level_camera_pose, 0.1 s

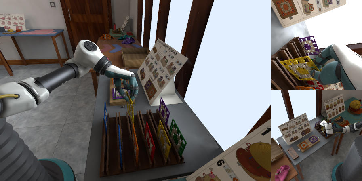R -16 300 397, 29 84 -46, 93 -12 35, 1, tips 15 38 124, 23 54 125, 6 54 125, -10 40 59, -21 40 53. Base. Camera 445, 2 56 83, 100 -3 0
R496575349529584454593488535001t500500500i500500500m500500500r500500500l500500500 B500500500

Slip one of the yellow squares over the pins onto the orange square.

R493571357543571445582494557000t501513495i499495498m499494497r500501499l500501499
